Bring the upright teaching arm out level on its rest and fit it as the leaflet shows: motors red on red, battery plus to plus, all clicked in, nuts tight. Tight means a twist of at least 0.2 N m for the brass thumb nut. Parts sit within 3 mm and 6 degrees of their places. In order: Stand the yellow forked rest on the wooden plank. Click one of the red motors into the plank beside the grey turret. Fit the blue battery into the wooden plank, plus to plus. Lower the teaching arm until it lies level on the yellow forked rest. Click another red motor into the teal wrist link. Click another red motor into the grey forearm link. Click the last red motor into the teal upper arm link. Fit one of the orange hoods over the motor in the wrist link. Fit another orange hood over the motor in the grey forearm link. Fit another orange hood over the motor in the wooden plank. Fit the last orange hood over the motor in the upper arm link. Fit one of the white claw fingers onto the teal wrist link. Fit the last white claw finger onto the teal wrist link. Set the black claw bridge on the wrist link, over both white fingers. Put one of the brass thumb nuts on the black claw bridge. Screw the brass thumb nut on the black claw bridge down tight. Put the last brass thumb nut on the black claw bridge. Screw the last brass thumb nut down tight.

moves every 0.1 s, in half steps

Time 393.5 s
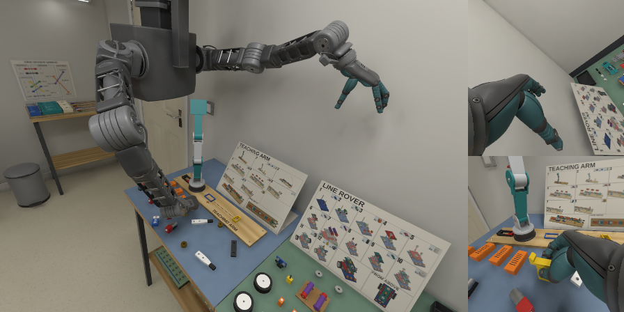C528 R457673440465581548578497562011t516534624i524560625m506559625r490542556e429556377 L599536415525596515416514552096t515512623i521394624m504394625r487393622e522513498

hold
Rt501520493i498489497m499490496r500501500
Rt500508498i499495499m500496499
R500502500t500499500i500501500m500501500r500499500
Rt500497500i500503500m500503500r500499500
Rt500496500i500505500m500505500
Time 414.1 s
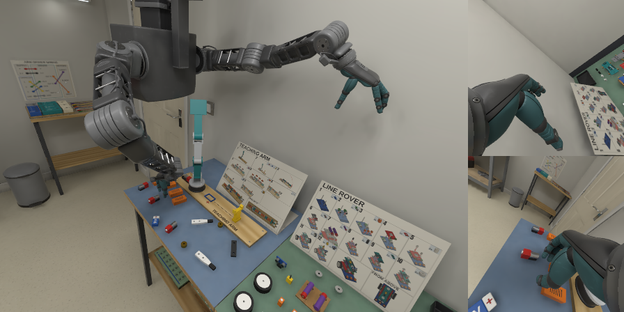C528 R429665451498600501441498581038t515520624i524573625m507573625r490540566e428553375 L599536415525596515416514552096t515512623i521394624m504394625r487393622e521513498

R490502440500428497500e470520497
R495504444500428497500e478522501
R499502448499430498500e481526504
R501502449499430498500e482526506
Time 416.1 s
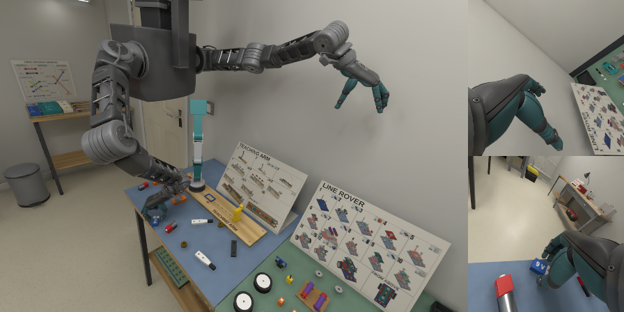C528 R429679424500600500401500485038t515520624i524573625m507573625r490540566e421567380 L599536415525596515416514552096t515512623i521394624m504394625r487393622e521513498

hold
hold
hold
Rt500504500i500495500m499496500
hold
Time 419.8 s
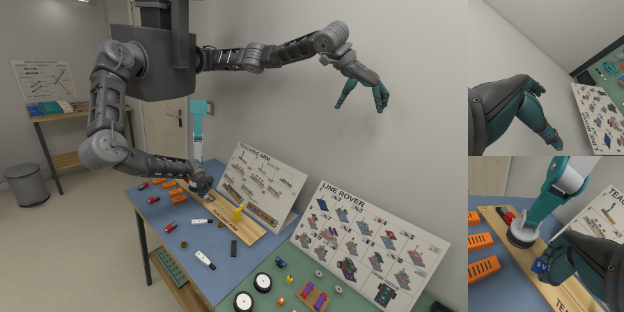C528 R476668461499600500541500591021t515528624i523563625m506564625r490542556e413576384 L599536415525596515416514552096t515512623i521394624m504394625r487393622e521513498

R547500542499562498500
R537510529499550498500
R525516516499532498500
R510512507499516498500
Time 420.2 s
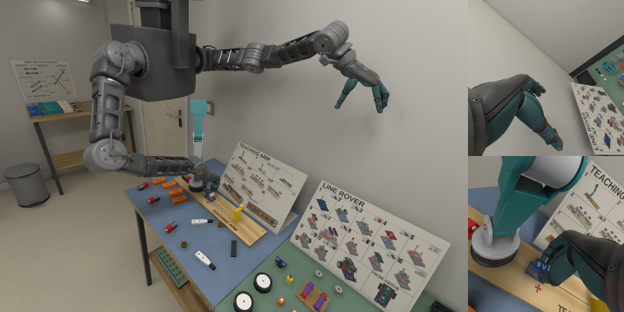C528 R484670468500600501572500570021t515528624i523563625m506564625r490542556e407586394 L599536415525596515416514552096t515512623i521394624m504394625r487393622e521513498

R504504502
R500500500
hold
R500504500
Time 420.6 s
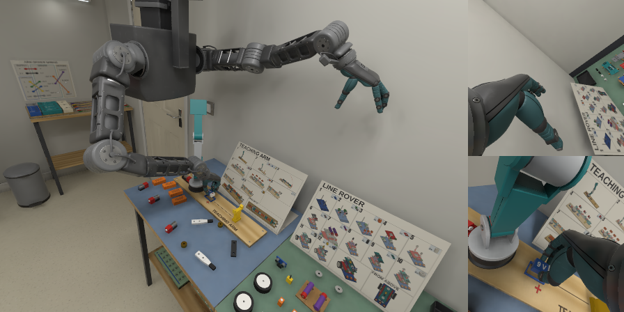C528 R484670468500600500572500569021t515528624i523563625m506564625r490542556e406587395 L599536415525596515416514552096t515512623i521394624m504394625r487393622e521513498

R501516502499504498500
R501526502497506500500
R500528503
R502522499
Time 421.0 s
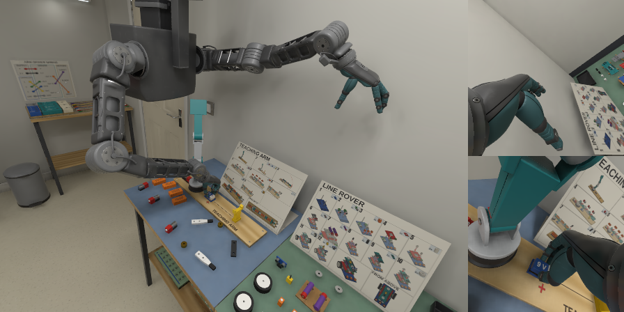C528 R485675469500600499574500567021t515528624i523563625m506564625r490542556e406589397 L599536415525596515416514552096t515512623i521394624m504394625r487393622e521513498

R498520497
R498522497
R495526494
R495528494
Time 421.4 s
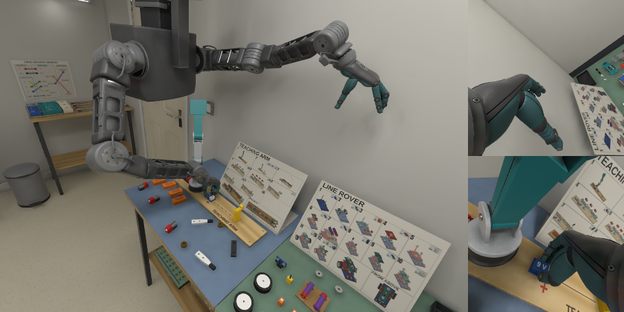C528 R485677469501600500574499567021t515528624i523563625m506563624r490542556e406590398 L599536415525596515416514552096t515512623i521394624m504394625r487393622e521513498

hold
R491520494
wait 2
R495514496
R496506498
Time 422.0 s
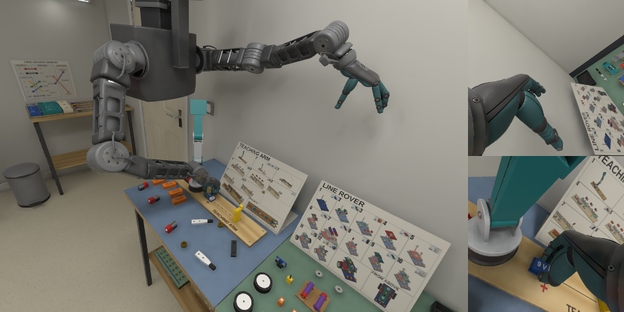C528 R485677469501600500574499567021t515527624i523562625m506563624r490542556e406590398 L599536415525596515416514552096t515512623i521394624m504394625r487393622e521513498

R499500498
R499496498
R500496500500500500500
R500496500
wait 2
R500498500t501512497i499494498m500495498
R500500500t500500499i500499500m500499500
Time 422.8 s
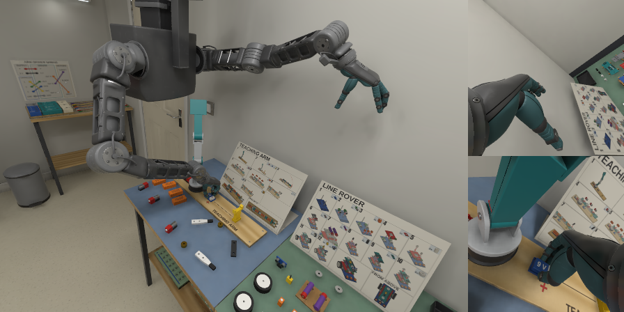C528 R485677469501600499574500567022t515527624i523563625m506564625r490542556e406590398 L599536415525596515416514552096t515512623i521394624m504394625r487393622e521513498

Rt500498500i500502500m500502500
R500498500t500496500i500504500m500504500
R499482498t500492500i500511500m500510500r500499502
R498462497t500493500r500499505
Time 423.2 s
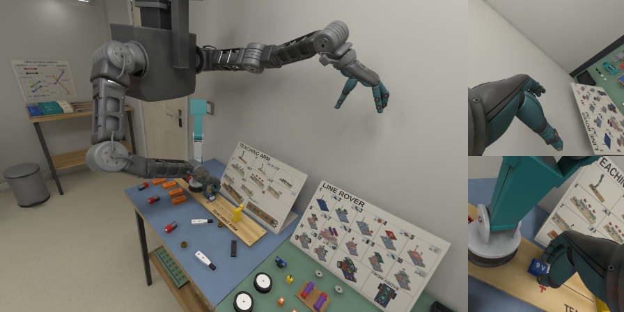C528 R485674469501600499574500567036t515521624i523571625m506571625r490542557e406590398 L599536415525596515416514552096t515512623i521394624m504394625r487393622e521513498

R485444484t500496500i500506500r500499507
R470440470r500499506
R463450465t500501500r500499505
R470466470
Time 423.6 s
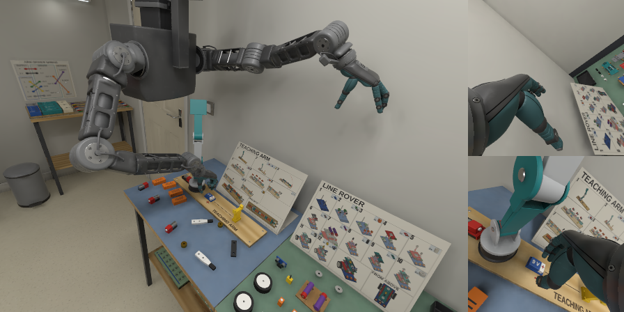C528 R480664464501600499574500567041t515518624i523574625m506574625r490540564e399584391 L599536415525596515416514552096t515512623i521394624m504394625r487393622e521513498

R482482483r500500502
hold
hold
hold
hold
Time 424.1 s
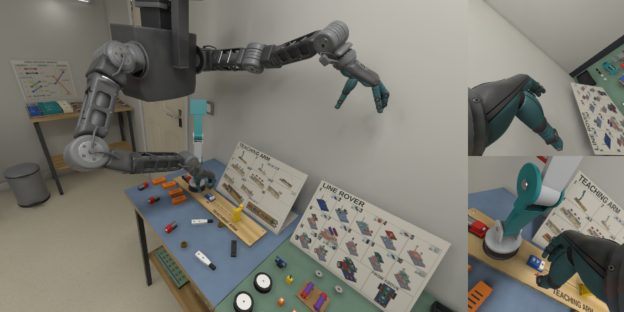C528 R477662462501600499574500567040t515519624i523574625m506574625r490540566e397582388 L599536415525596515416514552096t515512623i521394624m504394625r487393622e521513498

R498502501501502502500
R491504502501506504500
R481508504499512508500
R469512506497518512500
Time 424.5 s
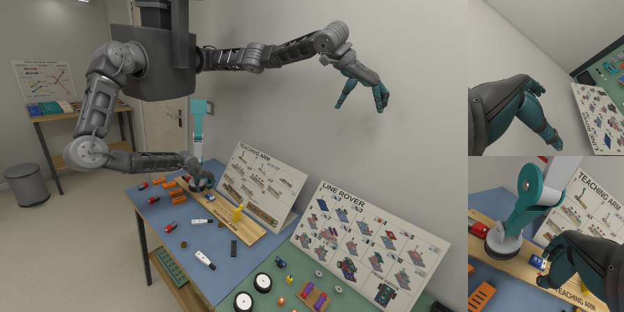C528 R476662462499600500576501565040t515519624i523574625m506574625r490540566e396583389 L599536415525596515416514552096t515512623i521394624m504394625r487393622e521513498

R463512508498526514500e474512515
R458512504498534517500e468512517
R451514502496540518500e461512522
R447512500493548518500e455514527
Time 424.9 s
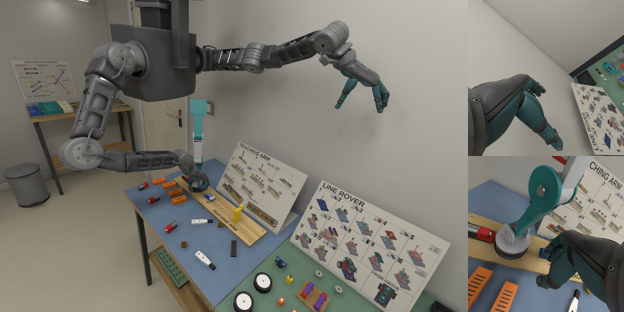C528 R466665463486599500589513545040t515519624i523574625m506574625r490540566e389586393 L599536415525596515416514552096t515512623i521394624m504394625r487393622e521513498

R446508495492554516500e449514529
R448504491492562513500e444512532
R448500487490568510500e443508533
R448494481489572506500
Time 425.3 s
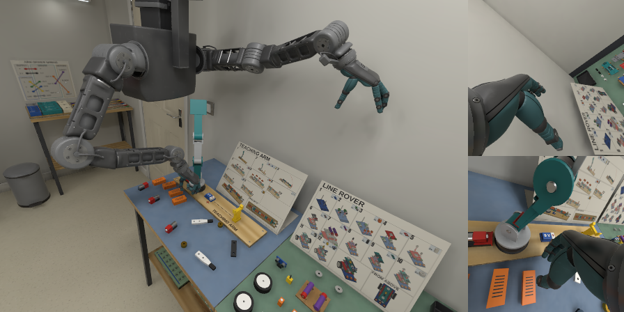C528 R455666461477597503597523503040t515519624i523574625m506574625r490540566e378588399 L599536415525596515416514552096t515512623i521394624m504394625r487393622e521513498

R452490476488572501500
R454484469488572497500
R457478467486572491500e447494530
R461474465486570488500
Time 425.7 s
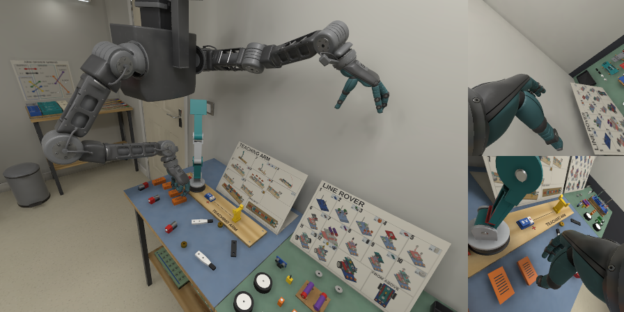C528 R447664456480598507589521459040t515519624i523574625m506574625r490540566e366587406 L599536415525596515416514552096t515512623i521394624m504394625r487393622e521513498

R463474465486564485500
R467472467486556485500
R471474469489548486500
R478476474490538487500
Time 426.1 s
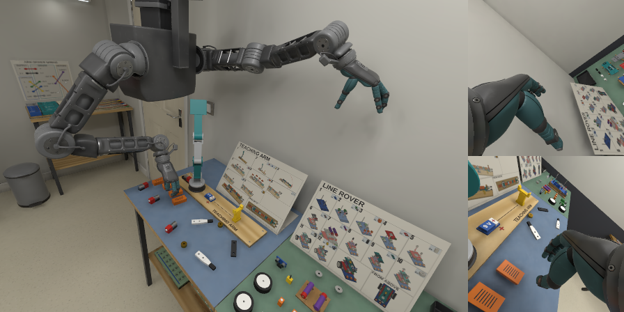C528 R439657449494600504561506421040t515519624i523574625m506574625r490540566e357585411 L599536415525596515416514552096t515512623i521394624m504394625r487393622e521513498

R483482480493528490500
R490488490495516494500
R496496495498508497500
hold
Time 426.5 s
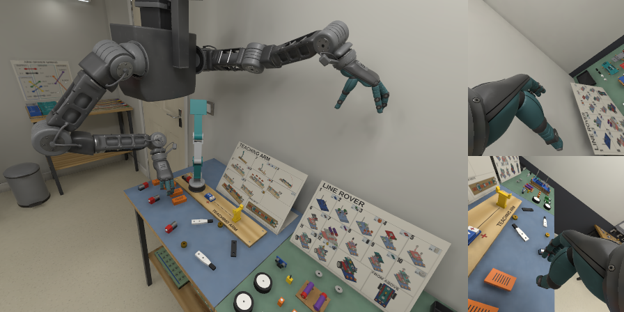C528 R437654446500600501549500413040t515519624i523574625m506574625r490540566e354584413 L599536415525596515416514552096t515512623i521394624m504394625r487393622e521513498

hold
hold
hold
R500500500498498501500
R499500498494494502500
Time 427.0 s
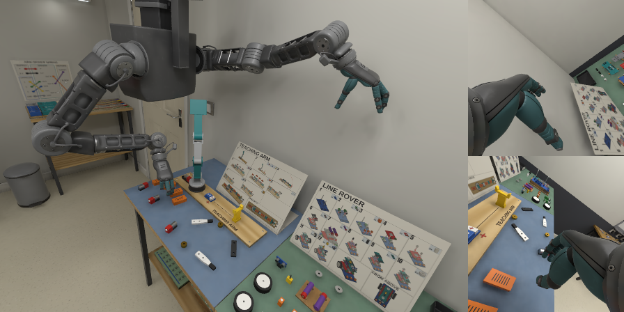C528 R437655446500600500550500413040t515519624i523574625m506574625r490540566e354584413 L599536415525596515416514552096t515512623i521394624m504394625r487393622e521513498

R499498496491488504500
R501498494488482507500e500502503
R504498492484478509500
R503496490480474510500e497502510
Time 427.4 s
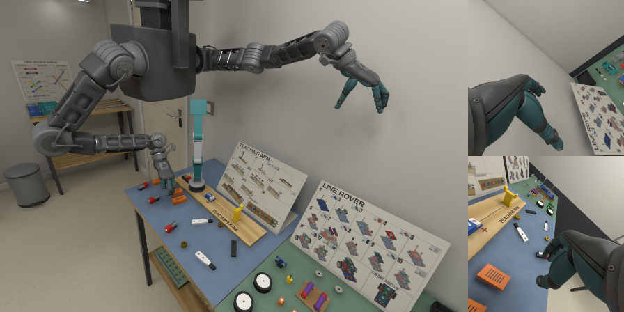C528 R437654444495599489561495421040t515519624i523574625m506574625r490540566e355584413 L599536415525596515416514552096t515512623i521394624m504394625r487393622e521513498

R503494488475468514500e496502511
R502494486470464517500e497504512
R504492485466462518500e500506510
R505488484461460522500e500504510
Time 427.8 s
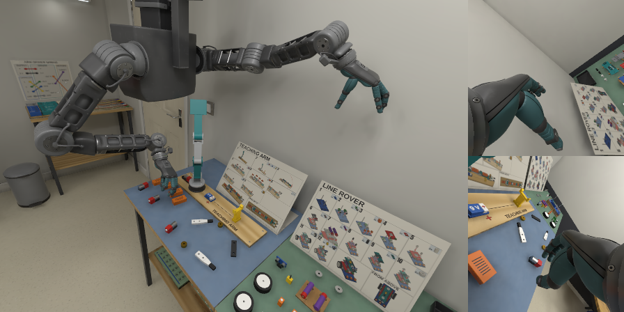C528 R437653440489595469577489438040t515519624i523574625m506574625r490540566e354585415 L599536415525596515416514552096t515512623i521394624m504394625r487393622e521513498

R505484484458458524500e501504512
R507482482455458527500e500506513
R506478481450458530500e500506513
R506472481447458533500e500506513
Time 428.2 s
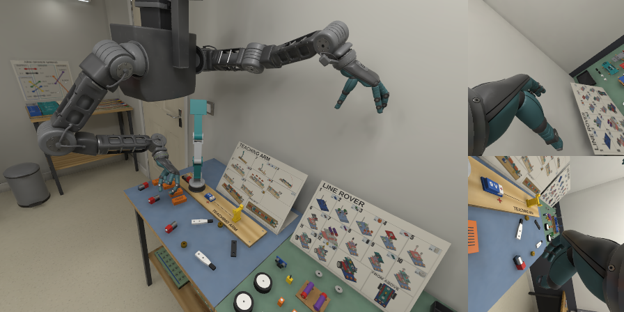C528 R439647435487573433595491471040t515519624i523574625m506574625r490540566e354586418 L599536415525596515416514552096t515512623i521394624m504394625r487393622e521513498

R508468484444458535500e498504514
R506466485442460536500e498506514
R509460488441464537500e499506516
R508458491439466539500e501506514
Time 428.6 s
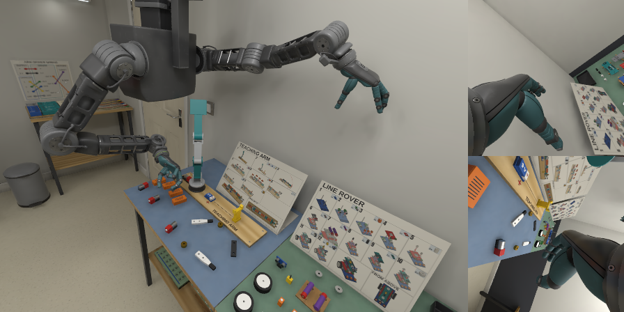C528 R441638431494537407599511498040t515519624i523574625m506574625r490540566e354587420 L599536415525596515416514552096t515512623i521394624m504394625r487393622e521513498

R510454497437470540500e501504514
R510452500437474540500e501506514
R511452504438478537500e499506516
R509454508439480536500e498504514
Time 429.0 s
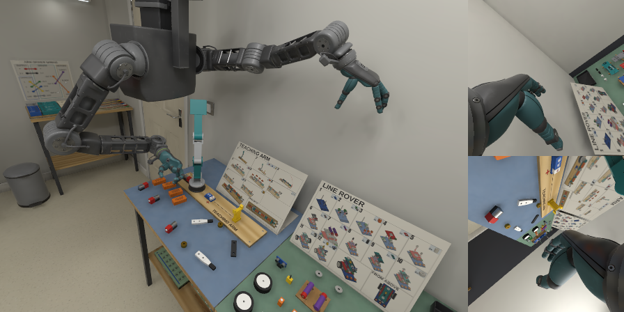C528 R443628431505498400593536504040t515519624i523574625m506574625r490540566e354588423 L599536415525596515416514552096t515512623i521394624m504394625r487393622e521513498

R508454511443484533500e500504513
R508456514444488532500e501504512
R508458517447490530500e501504512
R507462520452492526500e500502510
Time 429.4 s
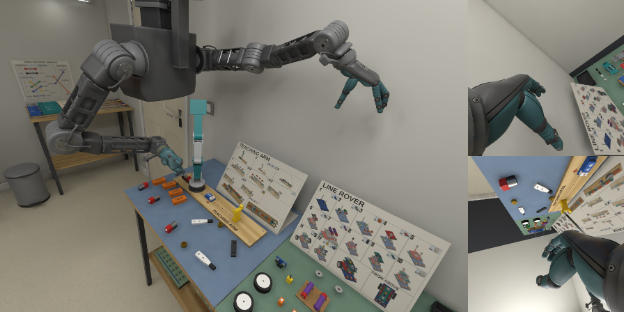C528 R445616435521459411581558492040t515519624i523574625m506574625r490540566e354589426 L599536415525596515416514552096t515512623i521394624m504394625r487393622e521513498

R504466519458494524500
R503470518463496521500
R504474515468498517500
R502480513474498512500
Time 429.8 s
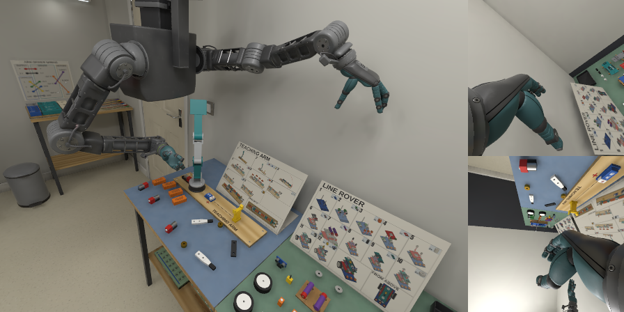C528 R446610439530442424573565478040t515519624i523574625m506574625r490540566e354589427 L599536415525596515416514552096t515512623i521394624m504394625r487393622e521513498

R501486512480500510500
R500492507488500507500
R501496504492500503500
R501498502
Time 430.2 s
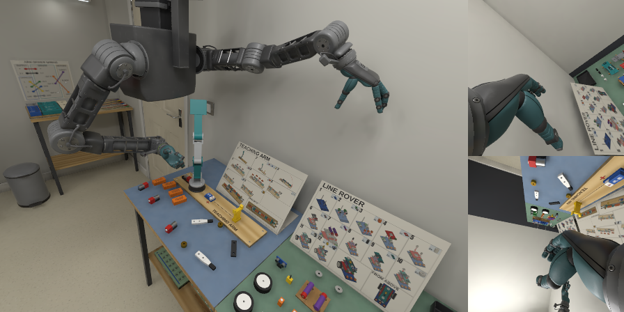C528 R447608441532437430570566473040t515519624i523574625m506574625r490540566e354590428 L599536415525596515416514552096t515512623i521394624m504394625r487393622e521513498

hold
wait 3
R501498502497500502500
R502492506489500506500
R501486512482500509500
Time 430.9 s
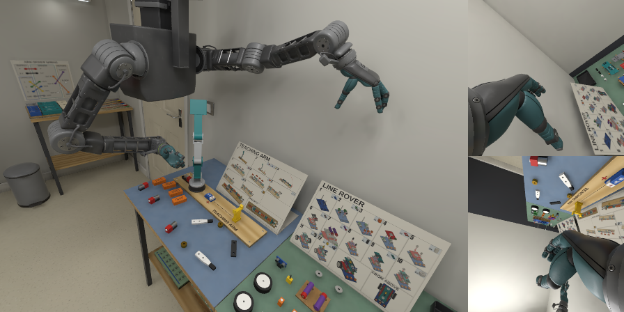C528 R447607441533435432569566471040t515519624i523574625m506574625r490540566e354590428 L599536415525596515416514552096t515512623i521394624m504394625r487393622e521513498

R500480517472500513500
R501474524463502518500
R503468530456504521500
R503466538450506523500
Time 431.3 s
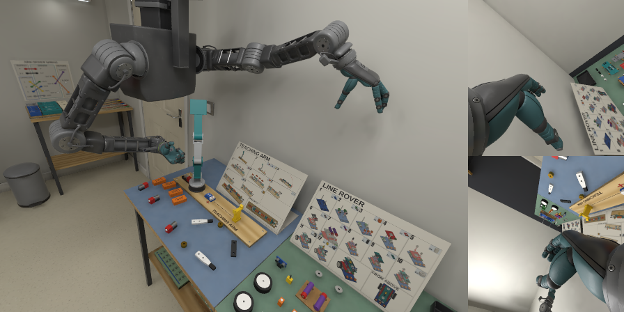C528 R448601447541425448560565454040t515519624i523574625m506574625r490540566e354590430 L599536415525596515416514552096t515512623i521394624m504394625r487393622e521513498

R501464544444506525500e502504509
R500464550438510524500e503504508
R498462554434514525500e503504510
R499464558433518524500e502504513
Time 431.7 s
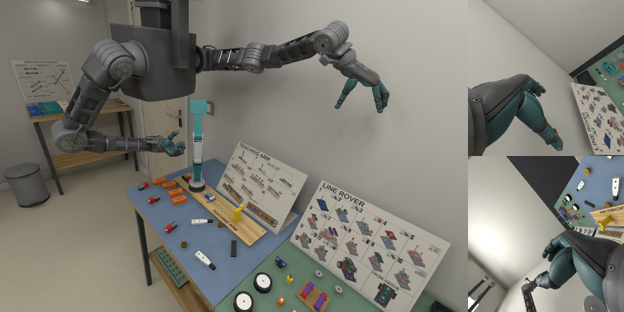C528 R448594458553418479546548425040t515519624i523574625m506574625r490540566e354591433 L599536415525596515416514552096t515512623i521394624m504394625r487393622e521513498

R496468561433520524500e501504512
R494472562433522521500e501504512
R493474560434524519500e501502512
R492478559438526517500e501502512
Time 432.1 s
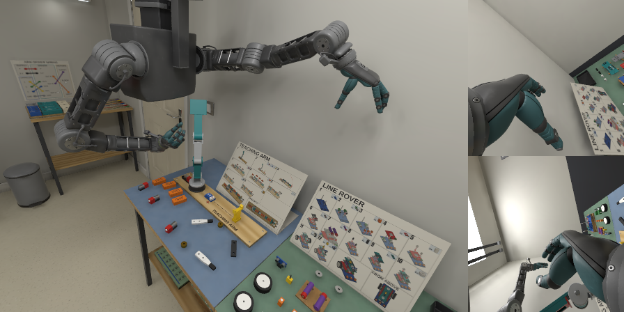C528 R448588472564424508527513405040t515519624i523574625m506574625r490540566e354591435 L599536415525596515416514552096t515512623i521394624m504394625r487393622e521513498

R491482554442526513500e501502512
R492486549450524510500e503504510
R493488543456522508500e502502509
R494492535462520506500e502502506
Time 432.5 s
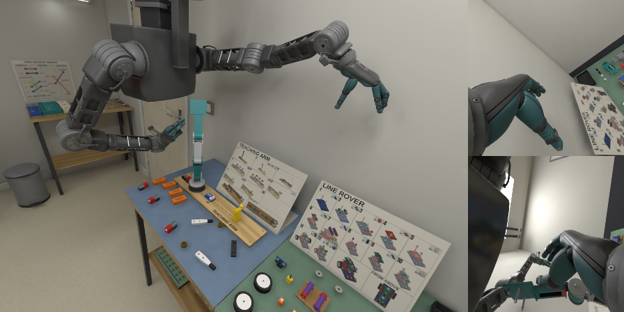C528 R446585482572434521511482402040t515519624i523574625m506574625r490540566e355592438 L599536415525596515416514552096t515512623i521394624m504394625r487393622e521513498

R495494529470516503500e502502506
R496496521478512501500e501502504
R497498512486508501500e501500502
hold
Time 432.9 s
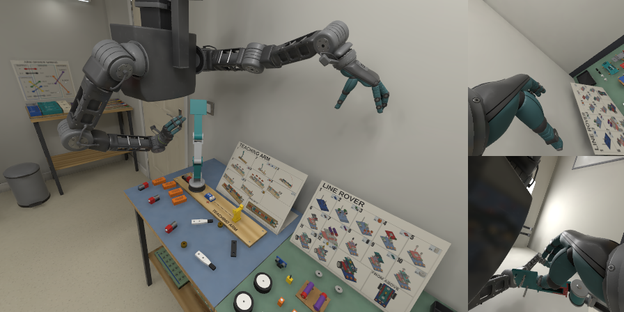C528 R445584487577441525501462407040t515519624i523574625m506574625r490540566e355592439 L599536415525596515416514552096t515512623i521394624m504394625r487393622e521513498

hold
hold
R515488506t500505500i500495500m500496500
R530476513
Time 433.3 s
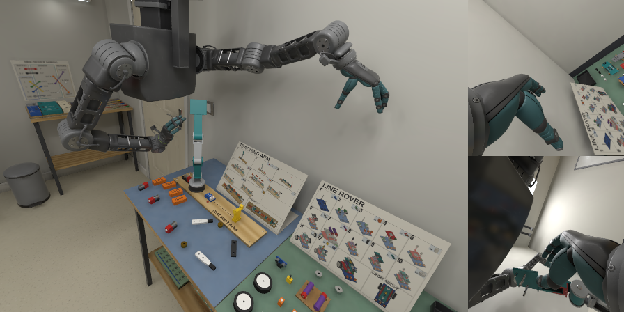C528 R446584488577441525501461408038t515520624i523573625m506574625r490540566e355592439 L599536415525596515416514552096t515512623i521394624m504394625r487393622e522513498

R542468519502498499500i500495500m500496500
R542468519t500501500i500499500m500499500
R539468515t500505499i500497499m500498499
R533474510t500502500i500498500m500497500
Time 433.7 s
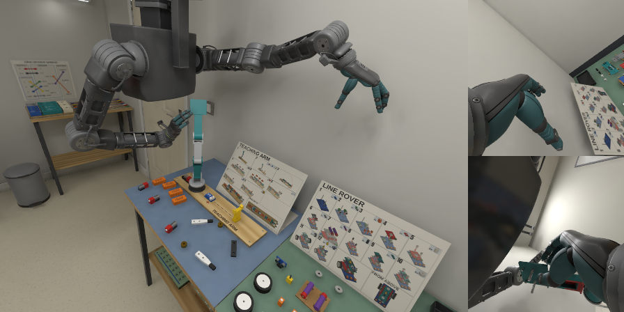C528 R455577491576440525501462407030t515525624i523569625m506570625r490540566e359595443 L599536415525596515416514552096t515512623i521394624m504394625r487393622e522513498

R519484506t500506499i500497500m500497500r500500499
Rt500500501i500500501m500499501r500500501
Rt500506499i500497499m500498499r500500499
Rt500498501i500501500m500500501r500500501
Rt500503500i500495500m500496500
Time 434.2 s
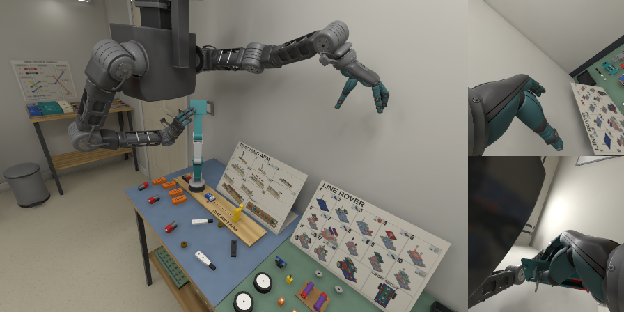C528 R457575492576440526501462407021t515530624i523565625m506567624r490540566e360595444 L599536415525596515416514552096t515512623i521394624m504394625r487393622e522513498

Rt500502501i500497501
Rt500504500i500495500m500495500
Rt500504500i500494500m500496500
Rt500505500i500494500m500496500
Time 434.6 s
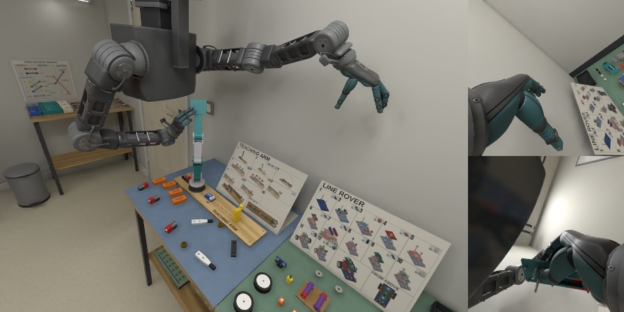C528 R457575492576440526501462407015t515532624i523561626m506562625r490540566e360595444 L599536415525596515416514552096t515512623i521394624m504394625r487393622e521513498

Ri500494500m500495500
Rt500504500i500494500m500495500
Rt500505500i500494500m500495500
Rt499500500i500498499m500495500
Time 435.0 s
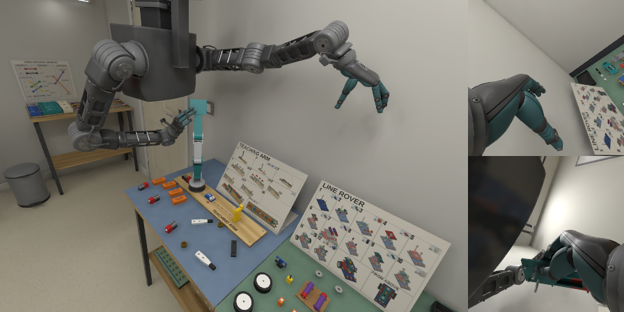C528 R457575492576440526501462407004t515536625i524555627m506556625r490540566e360595444 L599536415525596515416514552096t515512623i521394624m504394625r487393622e521513498

Rm500495500
Rt500507498i499494498m500498499r500500499
R501500502t502517494i498490497m500496496r500500497
Rt503525491i497487496m499492495
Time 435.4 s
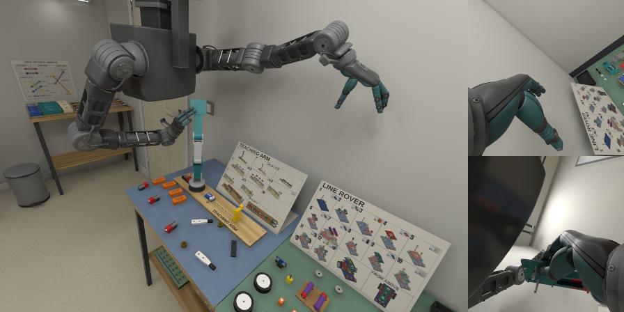C528 R457575492576440526501462407002t515537625i524553626m506554625r490540565e360595444 L599536415525596515416514552096t515512623i521394624m504394625r487393622e521513498

Rt503525490i496486495m499491495r500500497
Rr500500497
Rr500500497
Ri496486494r500500497
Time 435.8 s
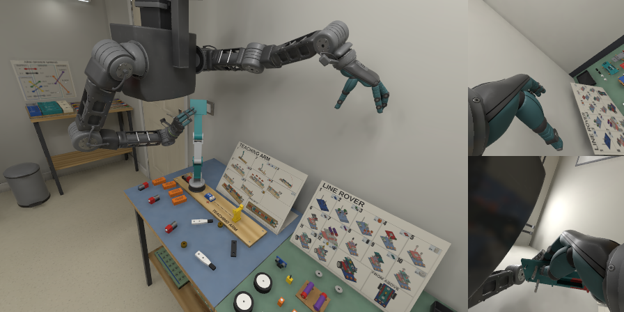C528 R457575492576440526501462407001t515538625i524553627m506554625r490540561e360595444 L599536415525596515416514552096t515512623i521394624m504394625r487393622e521513498

Rr500500497
hold
R502500496501500502500r500501497
R504500482507498502500
R507498462515494504500
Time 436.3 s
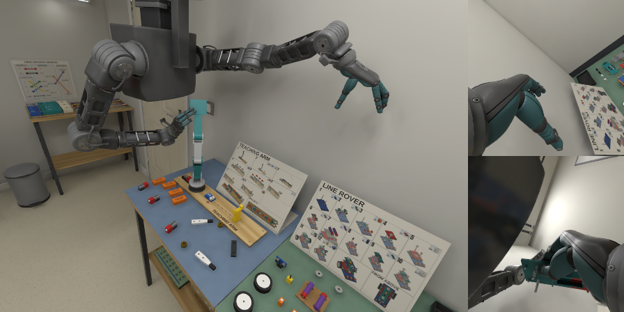C528 R457575491576440525502464407001t515538625i523553626m506554625r490541557e359595444 L599536415525596515416514552096t515512623i521394624m504394625r487393622e521513498

R513498438526488505500r500501499
R520500420535484506500
R530506410539482508500
R538510408538482511500
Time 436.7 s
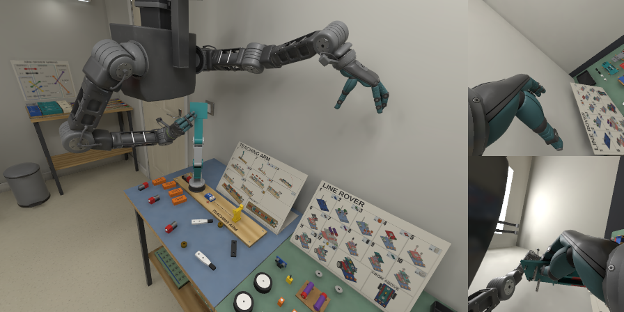C528 R460575476577439520513485402000t515538625i523552626m506554625r490542556e357593436 L598536415525596515416514552096t515512623i521394624m504394625r487393622e522513498

R544516409540482513500
R546520412540484513500
R550526417538484514500e503492458
R554530422538484517500e506492458
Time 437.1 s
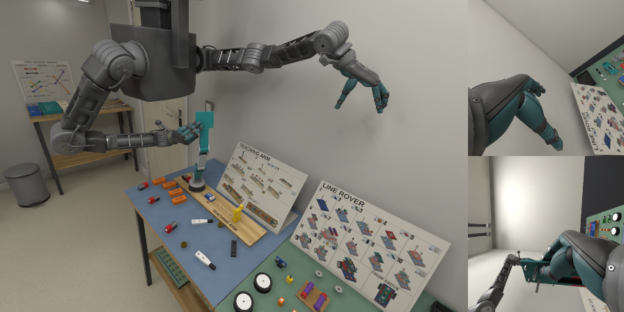C528 R470579457580441513526514404000t514538625i523553626m506554625r490542556e356591426 L599536415525596515416514552096t515512623i521394624m504394625r487393622e522513498

R556534425538484517500
R560538430536484518500
R562544436534486519500
R564548442534486519500
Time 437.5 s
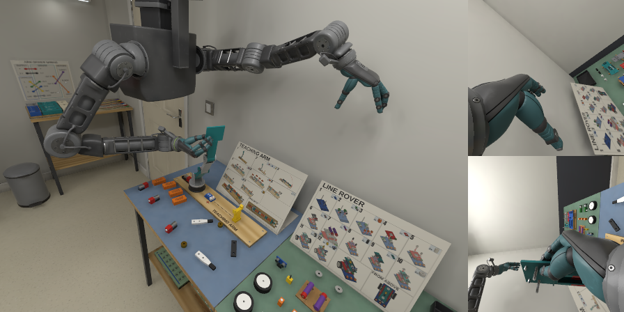C528 R482587442585448508533541415000t514538624i523553626m506554625r490542556e358589419 L599536415525596515416514552096t515512623i521394624m504394625r487393622e521513498

R565554446534486519500
R565558451534486522500
R565562456533486523500m499489494r499501500
R564564462531486524500
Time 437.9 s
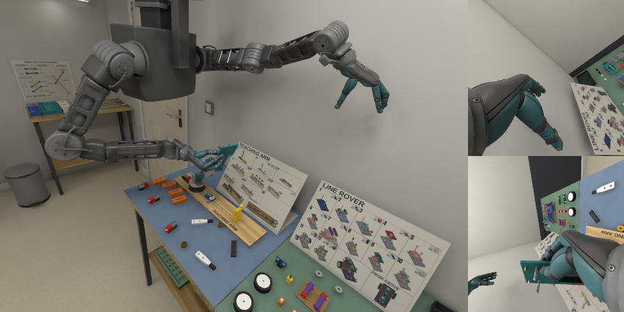C528 R495600432591459506534564431001t514538624i523552626m506555625r490542556e363591415 L599536415525596515416514552096t515512623i521394624m504394625r487393622e521513498

R562568466531486524500e544508472
R561572471531488524500e550506467
R559576475529488525500
R557578479529488525500
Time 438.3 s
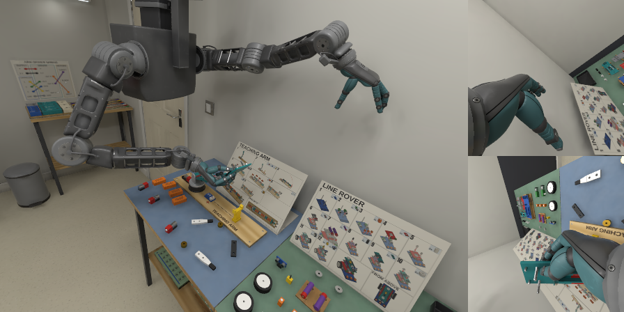C528 R507613426595471507529580448000t514538624i523552626m505555625r489543556e373592409 L599536415525596515416514552096t515512623i521394624m504394625r487393622e521513498

R552584483528490527500
R548586487528490527500
R542588489528492527500
R534592489528492527500
